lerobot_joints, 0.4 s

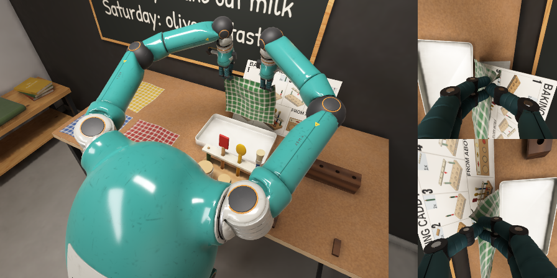R joints 121 46 -69 74 86 -93 -128, 631 -84 279, 33 0 -94, -94 -4 -33, 0, tips 0 -15 142, 12 -6 143, -12 -6 143. L joints 122 47 -71 73 -93 93 56, 635 92 279, 33 0 -95, 94 3 33, 0, tips 0 7 145, 12 -4 146, -12 -3 146. Torso joints 420. Base. Camera -202 -295 828, 61 35 -71, 50 -87 0
{"right_j1.pos": 121.5, "right_j2.pos": 45.9, "right_j3.pos": -69.1, "right_j4.pos": 74.1, "right_j5.pos": 85.8, "right_j6.pos": -93.5, "right_j7.pos": -127.5, "right_grip.pos": 0, "right_thumb_x.pos": 0.0, "right_thumb_y.pos": -15.2, "right_thumb_z.pos": 142.1, "right_index_x.pos": 11.5, "right_index_y.pos": -5.7, "right_index_z.pos": 143.0, "right_middle_x.pos": -11.5, "right_middle_y.pos": -6.4, "right_middle_z.pos": 143.2, "left_j1.pos": 122.2, "left_j2.pos": 46.6, "left_j3.pos": -70.7, "left_j4.pos": 73.2, "left_j5.pos": -93.0, "left_j6.pos": 92.6, "left_j7.pos": 55.7, "left_grip.pos": 0, "left_thumb_x.pos": 0.0, "left_thumb_y.pos": 6.5, "left_thumb_z.pos": 144.5, "left_index_x.pos": 11.5, "left_index_y.pos": -3.6, "left_index_z.pos": 145.8, "left_middle_x.pos": -11.5, "left_middle_y.pos": -3.2, "left_middle_z.pos": 146.1, "t1.pos": 420.0, "forward.pos": 0.0, "left.pos": 0.0, "turn_left.pos": 0.0}

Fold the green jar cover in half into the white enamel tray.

{"right_j1.pos": 121.5, "right_j2.pos": 45.9, "right_j3.pos": -69.1, "right_j4.pos": 74.3, "right_j5.pos": 85.7, "right_j6.pos": -93.5, "right_j7.pos": -127.5, "right_grip.pos": 0, "right_thumb_x.pos": 0.0, "right_thumb_y.pos": 4.9, "right_thumb_z.pos": 132.1, "right_index_x.pos": 11.5, "right_index_y.pos": -20.6, "right_index_z.pos": 133.8, "right_middle_x.pos": -11.5, "right_middle_y.pos": -21.1, "right_middle_z.pos": 133.6, "left_j1.pos": 122.2, "left_j2.pos": 46.8, "left_j3.pos": -70.6, "left_j4.pos": 73.6, "left_j5.pos": -93.2, "left_j6.pos": 92.4, "left_j7.pos": 55.9, "left_grip.pos": 0, "left_thumb_x.pos": 0.0, "left_thumb_y.pos": -20.1, "left_thumb_z.pos": 127.7, "left_index_x.pos": 11.5, "left_index_y.pos": 17.6, "left_index_z.pos": 133.8, "left_middle_x.pos": -11.5, "left_middle_y.pos": 18.7, "left_middle_z.pos": 133.7, "t1.pos": 420.0, "forward.pos": 0.0, "left.pos": 0.1, "turn_left.pos": 0.0}
